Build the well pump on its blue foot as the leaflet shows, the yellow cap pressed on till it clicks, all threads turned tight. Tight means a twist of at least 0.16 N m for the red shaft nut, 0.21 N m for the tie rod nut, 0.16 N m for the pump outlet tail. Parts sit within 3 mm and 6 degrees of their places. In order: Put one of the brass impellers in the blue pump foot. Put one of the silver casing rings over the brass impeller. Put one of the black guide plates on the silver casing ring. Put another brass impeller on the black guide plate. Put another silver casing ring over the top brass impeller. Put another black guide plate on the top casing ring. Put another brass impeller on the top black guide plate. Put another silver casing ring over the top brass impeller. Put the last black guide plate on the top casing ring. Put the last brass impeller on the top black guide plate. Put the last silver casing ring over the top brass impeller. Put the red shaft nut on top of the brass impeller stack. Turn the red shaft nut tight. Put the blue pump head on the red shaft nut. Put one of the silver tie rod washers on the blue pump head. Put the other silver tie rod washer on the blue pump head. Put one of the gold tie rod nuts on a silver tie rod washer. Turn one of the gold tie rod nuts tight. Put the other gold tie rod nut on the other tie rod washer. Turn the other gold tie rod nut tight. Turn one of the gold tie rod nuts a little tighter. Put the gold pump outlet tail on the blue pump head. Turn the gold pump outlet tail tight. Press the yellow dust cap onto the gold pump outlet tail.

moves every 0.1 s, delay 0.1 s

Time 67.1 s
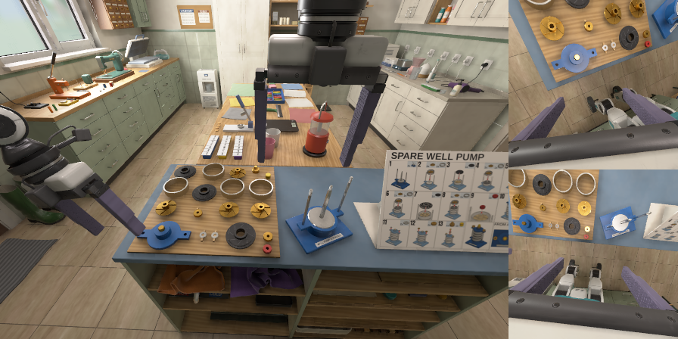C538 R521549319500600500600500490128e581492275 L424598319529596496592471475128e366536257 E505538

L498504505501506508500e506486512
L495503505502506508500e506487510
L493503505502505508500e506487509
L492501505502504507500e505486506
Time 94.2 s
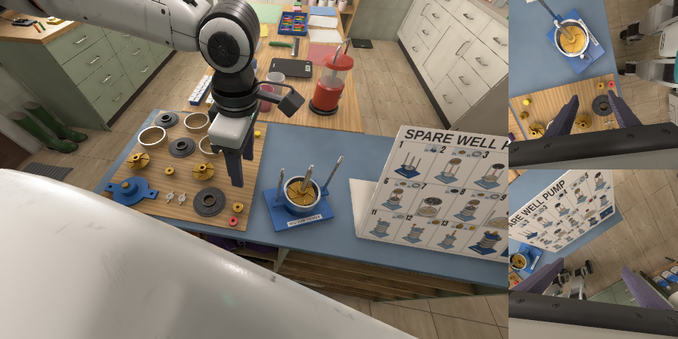C554 R620543259500600500561500421128e626509192 L492594315501600500471501404058e421509322 E523554

L462539500
L465538501
L468536501
L475530500
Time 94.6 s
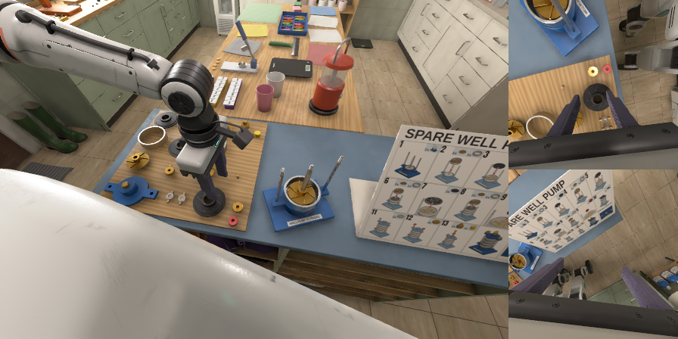C554 R620542259500600500561500421128e625509192 L476610315500600500471500404058e406519319 E523554

L484520500
L492510500
L497504500
hold
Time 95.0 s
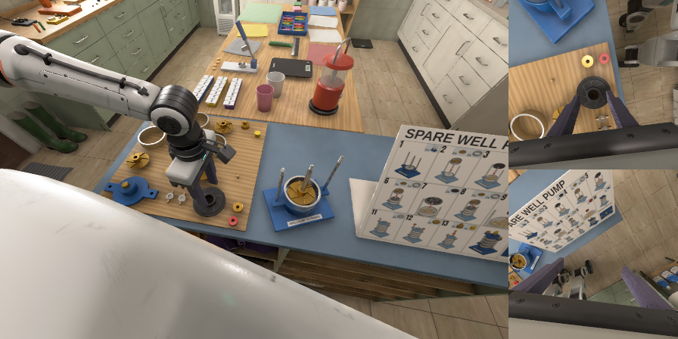C554 R620542259500600500561500421128e625509192 L470618315500600500471500404058e399524316 E523554

hold
hold
L498506501
L496514502e498511500
L495522502e497517500
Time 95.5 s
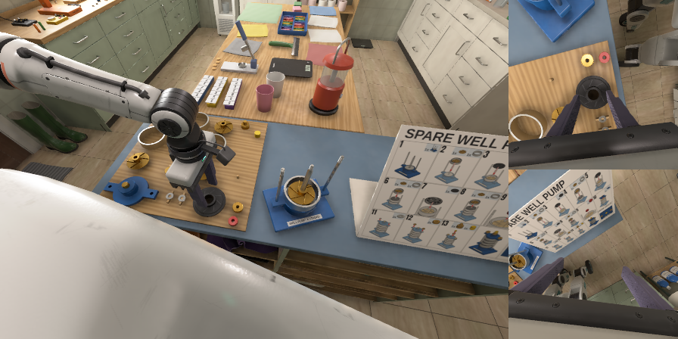C554 R620543259500600500561500421128e625509192 L469620316500600500471500404058e399525316 E523554

L496525501e502513502
L498519501
L500511500
L500506499
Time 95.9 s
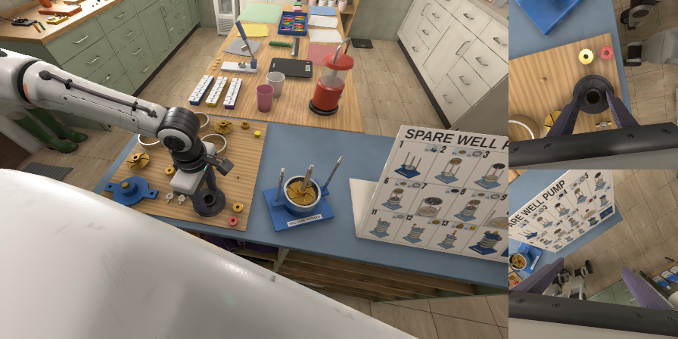C554 R620543259500600500561500421128e625509192 L468629316500600500471500404058e399530316 E523554

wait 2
L500499500500500500474
hold
L500500501
hold
